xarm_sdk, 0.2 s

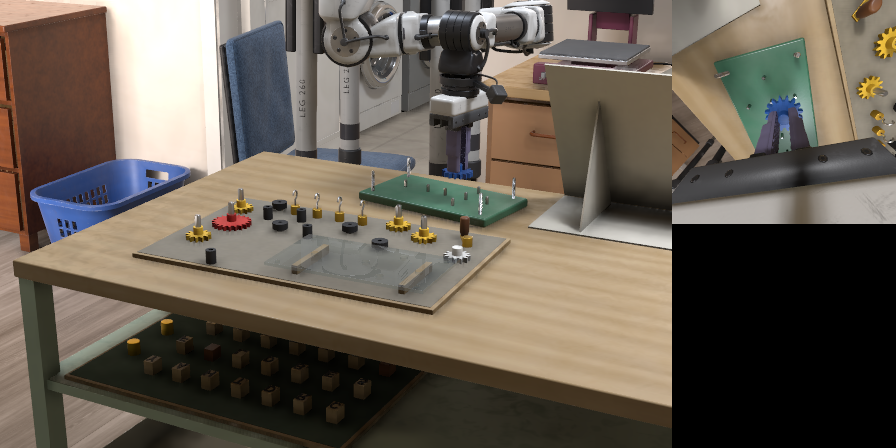R 597 324 86, 1 0 -100, 95 -30 1, 14. Base. Camera 2374 796 604, -88 -34 -32, -36 93 -1
arm.set_servo_cartesian([596.9, 323.8, 86.0, 179.3, -0.2, 72.7])
arm.set_gripper_position(111)
base.move(0.0, 0.0, 0.0)

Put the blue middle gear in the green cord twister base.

arm.set_servo_cartesian([581.9, 336.7, 68.9, 179.7, 0.0, 73.2])
arm.set_gripper_position(0)
base.move(-0.2, 0.3, 0.0)
